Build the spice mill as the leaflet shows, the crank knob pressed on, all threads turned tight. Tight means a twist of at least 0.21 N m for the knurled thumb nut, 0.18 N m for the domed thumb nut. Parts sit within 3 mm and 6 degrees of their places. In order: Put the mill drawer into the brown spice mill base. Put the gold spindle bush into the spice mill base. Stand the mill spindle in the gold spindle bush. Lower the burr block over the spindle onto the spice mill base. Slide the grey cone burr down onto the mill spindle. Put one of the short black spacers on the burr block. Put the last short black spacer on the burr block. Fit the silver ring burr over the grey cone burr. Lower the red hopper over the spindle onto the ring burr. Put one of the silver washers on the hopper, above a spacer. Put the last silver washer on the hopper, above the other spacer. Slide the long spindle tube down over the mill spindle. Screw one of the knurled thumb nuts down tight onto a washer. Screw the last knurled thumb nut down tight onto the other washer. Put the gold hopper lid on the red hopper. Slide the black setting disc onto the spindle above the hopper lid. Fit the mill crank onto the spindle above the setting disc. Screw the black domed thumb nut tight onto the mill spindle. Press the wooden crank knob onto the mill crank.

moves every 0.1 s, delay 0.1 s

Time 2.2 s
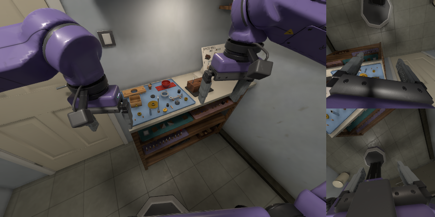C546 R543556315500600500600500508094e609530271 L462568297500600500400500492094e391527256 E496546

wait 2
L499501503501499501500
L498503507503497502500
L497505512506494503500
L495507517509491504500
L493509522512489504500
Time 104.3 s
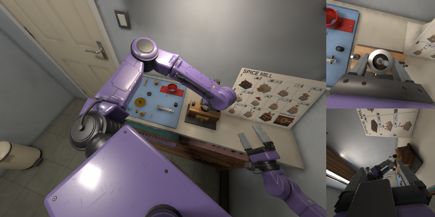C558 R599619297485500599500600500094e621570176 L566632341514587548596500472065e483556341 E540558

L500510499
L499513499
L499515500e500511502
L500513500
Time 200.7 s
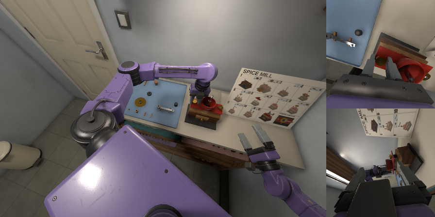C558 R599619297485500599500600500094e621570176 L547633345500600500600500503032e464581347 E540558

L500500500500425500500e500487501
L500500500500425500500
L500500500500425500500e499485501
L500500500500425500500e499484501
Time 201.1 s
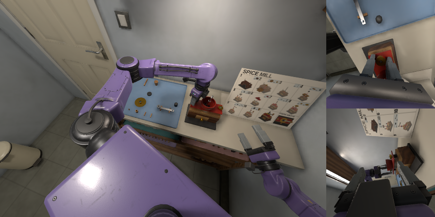C558 R599620297485500599500600500094e621571176 L547634345500600500561500580032e463576348 E540558

L499500500500425500500e500486501
L500499499500425500500
L500500500500425500500e500486500
L500500500500425500500
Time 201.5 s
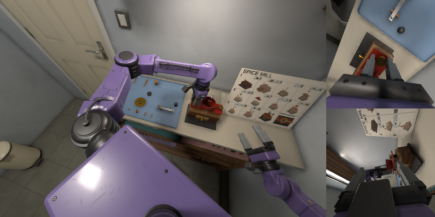C558 R599619297485500599500600500094e621570176 L547633345500600500476500597032e464570348 E540558

L500500500500425500500e501486499
L500500500500425500500
L500499500500425500500e502484498
L500499500500425500500e502484498
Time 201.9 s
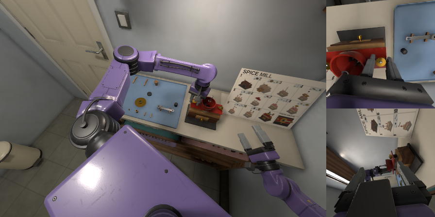C558 R599620297485500599500600500094e621570176 L547633345500600500410500543032e465565347 E540558

L500499500500433500467
L500500500500474499500e499497500
L500500500500521499500
L500500500500557500500e497514502
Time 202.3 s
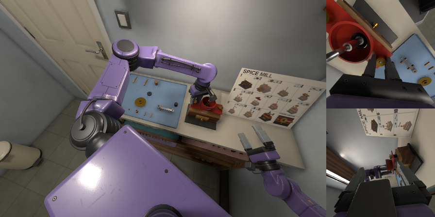C558 R599619297485500599500600500094e621570176 L547633345500600500404500471027e466560347 E540558

L500500500500572500500
L500500500500575500500e496519502
L500500500500576500500
L500500500500575500500e497519502
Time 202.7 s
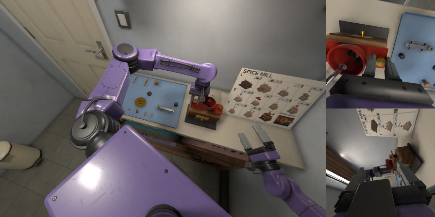C558 R599619297485500599500600500094e621570176 L547633345500600500409500543027e464564347 E540558

L501500500500575500500
L501500500500575500500e500518500
L501500500500576500500
L501500499500576500500e498516500
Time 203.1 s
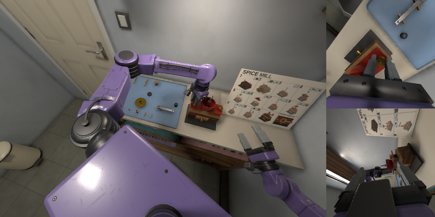C558 R599620297485500599500600500094e621571176 L547634345500600500476500597027e464571348 E540558

Re500502499 L501500499500576500500
L501500499500575500500e500517499
L501500499500575500500
L501500498499576500500e501517498
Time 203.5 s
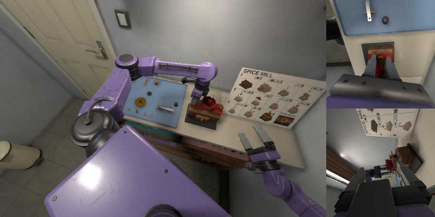C558 R599619297485500599500600500094e621570175 L547633346500600500560500580027e463575348 E540558

L500500498500576500500
L500500498500576500500e501516498
L500500498500575500500e502518497
L500500498500576500500
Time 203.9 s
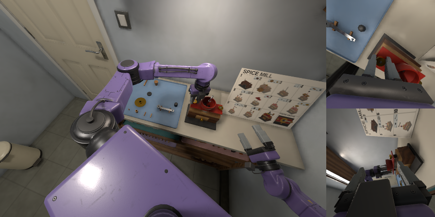C558 R599620297485500599500600500094e621570176 L547633346500600500600500503027e463580347 E540558

L500500498500576500500e501515497
L500500498500576500500e501514497
L499500498500575500500e502517496
L499500499500575500500
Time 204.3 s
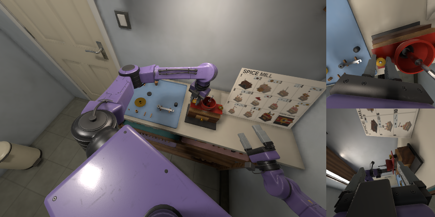C558 R599620297485500599500600500094e621570176 L547633345500600500565500424027e463586346 E540558

L499500499500576500500e503517495
L499500499500576500500
L499500499500572500500e503518494
L499500499500551500500
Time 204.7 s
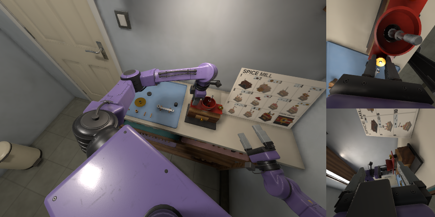C558 R599620297485500599500600500094e621570176 L547633345500600500471500404027e464593344 E540558

hold
L499500500
hold
hold
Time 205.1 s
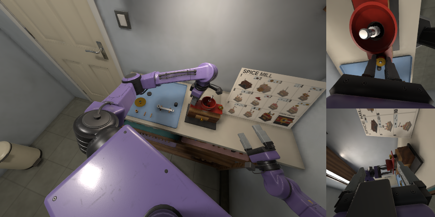C558 R599619297485500599500600500094e621570176 L547633345500600500441500419027e465595344 E540558

L499500500500475500510
L499500500500450500506e498489504
L499500500500431500500
L500500500500426500500e498484505
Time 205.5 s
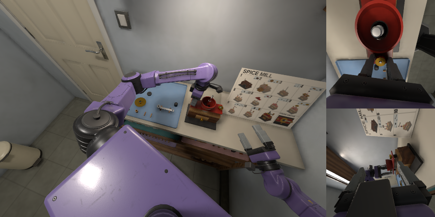C558 R599619297485500599500600500094e621570176 L547633345500600500461500408035e464593344 E540558

L500500500500425500500e500485504
L500500500500425500500
L500500499500425500500e499484504
L500499500500425500500e499486503
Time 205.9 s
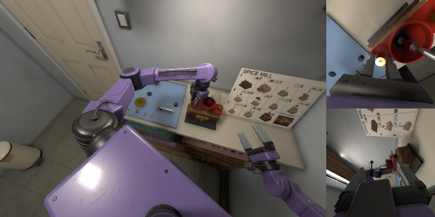C558 R599620297485500599500600500094e621570176 L547634345500600500546500411033e464588346 E540558

L500499500500424500500
L500499500500424500500e498484503
L499500500500424500500e498484503
L499500500500425500500
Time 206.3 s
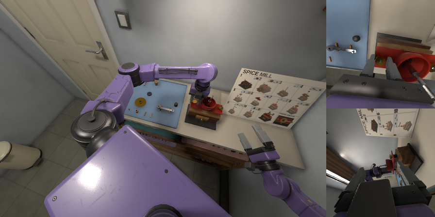C558 R599620297485500599500600500094e621570176 L547634345500600500598500480033e464582347 E540558

L500500500500425500500e499485502
L500500500500425500500e502487501
L500500500499425500500
L500499500499425500500e500485501
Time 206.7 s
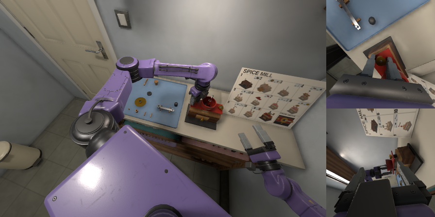C558 R599619297485500599500600500094e621570176 L547633345500600500577500564033e463576348 E540558

L500500500500425500500e500485501
L500500500500424500500
L500499500500424500500e502484500
L500499500500425500500e500487500
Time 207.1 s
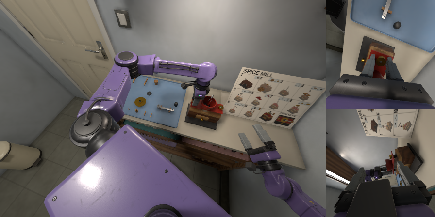C558 R599618297485500599500600500094e621570175 L547632345500600500499500600033e463571348 E540558

Re501498502 L500500500500425500500
L500501500500425500500
L500500500500425500500
L500499500500425500500e503481498
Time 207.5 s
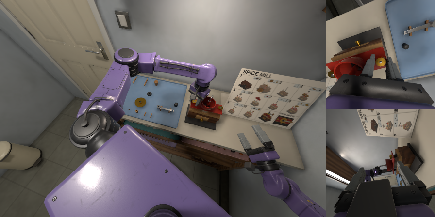C558 R599620297485500599500600500094e621570176 L547634345500600500422500562033e464567348 E540558

L500499499500424500500e502483498
L500500500500432500467
L500500500500474500500e501494499
L500500500500522500500e498507501
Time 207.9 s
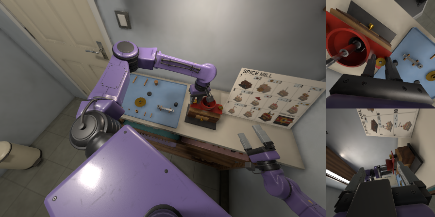C558 R599620297485500599500600500094e621570176 L547634345500600500402500480027e465561347 E540558

L500500500500558500500
L500500500500572500500e497516502
L500500500500575500500e495518502
L500500500500575500500
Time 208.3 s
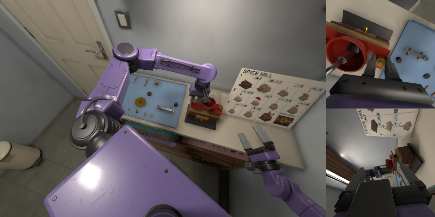C558 R599619297485500599500600500094e621570176 L547633345500600500402500522027e465563347 E540558

L500500500500575500500e498516501
L501500500500576500500e499516501
L501500500499576500500
L501500500499576500500e498516500
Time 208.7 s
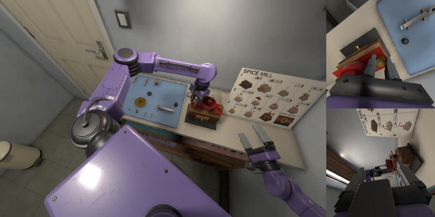C558 R599619297485500599500600500094e621570175 L547633345500600500455500589027e464568348 E540558

Re501498502 L501500499500575500500
L501500499500575500500e500519499
L501500499500575500500
L501500499500576500500e499515499
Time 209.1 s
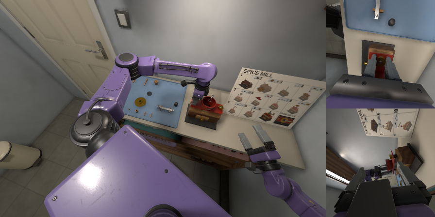C558 R599619297485500599500600500094e621570176 L547634345500600500551500586027e463576347 E540558

L501500498500576500500e501516498
L501500498500576500500
L500500498499575500500e500515498
L500500498499575500500e500515498
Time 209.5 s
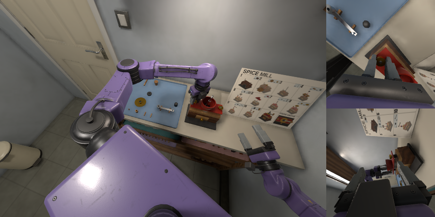C558 R599620297485500599500600500094e621570176 L547634346500600500599500514027e463581347 E540558

L500500498499576500500e501518497
L500500498500576500500
L500500498500576500500e502517496
L499500498500575500500
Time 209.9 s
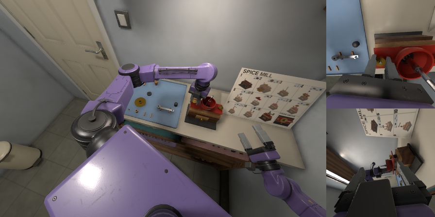C558 R599619297485500599500600500094e621570176 L547634345500600500573500432027e464586346 E540558

L499500499500576500500e501516496
L499500499500576500500e502517495
L499500499500576500500
L499500499500571500500e503515495
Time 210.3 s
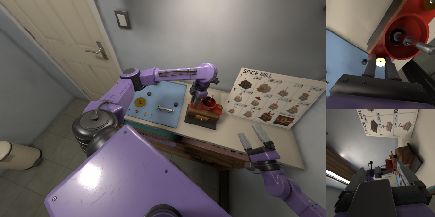C558 R599619297485500599500600500094e621570176 L547634345500600500503500400027e464590345 E540558

L499500499500550500500
L499500500500527500500
hold
hold
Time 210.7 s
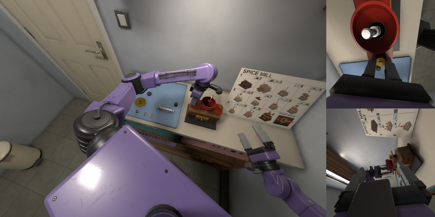C558 R599620297485500599500600500094e621570176 L547634345500600500442500419027e464594344 E540558

hold
L499500500500476500510e500497501
L499500500500452500506
L499500500500433500500e498485505
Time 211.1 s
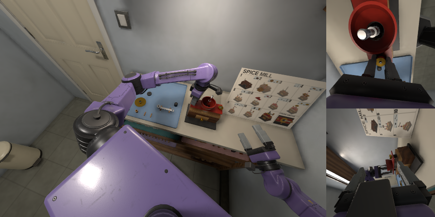C558 R599619297485500599500600500094e621570176 L547634345500600500444500417028e464594344 E540558

L499499500500428500500e498484505
L500499500500427500500
L500500500500427500500e499486504
L500500500500427500500
